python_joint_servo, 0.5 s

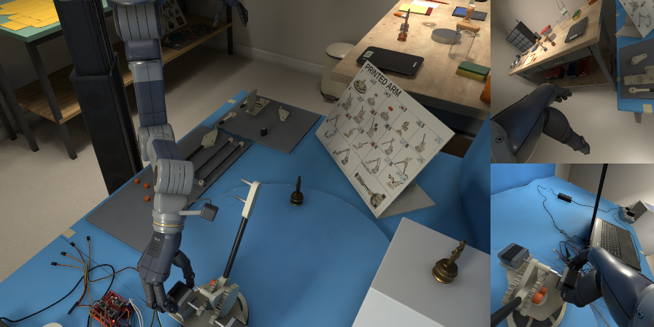R joints 84 24 -9 85 -15 -76 59, 158 -709 125, 26 -15 -95, -62 -78 -5, 42, tips 16 17 125, 24 75 126, 7 75 125, -10 43 56, -22 42 51. L joints -4 91 100 127 -53 -102 -122, 316 392 252, 0 0 -100, -100 0 0, 96, tips 15 12 123, 21 -106 124, 4 -106 125, -13 -107 122, -28 -104 102. Torso joints 622. Base. Camera 260 -1132 816, 6 76 -65, 100 -8 -1
right.servo_j([1.474, 0.414, -0.164, 1.487, -0.264, -1.325, 1.038])
right.gripper.move(0.042)
right.move_thumb(0.016, 0.017, 0.125)
right.move_index(0.024, 0.075, 0.126)
right.move_middle(0.007, 0.075, 0.125)
right.move_ring(-0.010, 0.043, 0.056)
right.move_little(-0.022, 0.042, 0.051)
left.servo_j([-0.075, 1.587, 1.741, 2.211, -0.933, -1.778, -2.125])
left.gripper.move(0.096)
left.move_thumb(0.015, 0.012, 0.123)
left.move_index(0.021, -0.106, 0.124)
left.move_middle(0.004, -0.106, 0.125)
left.move_ring(-0.013, -0.107, 0.122)
left.move_little(-0.028, -0.104, 0.102)
torso.move(0.622)
base.move(0.000, 0.000, 0.000)

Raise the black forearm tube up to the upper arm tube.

right.gripper.move(0.051)
right.move_thumb(0.016, 0.014, 0.125)
right.move_index(0.023, 0.080, 0.126)
right.move_middle(0.007, 0.081, 0.125)
right.move_ring(-0.010, 0.041, 0.064)
right.move_little(-0.021, 0.039, 0.056)
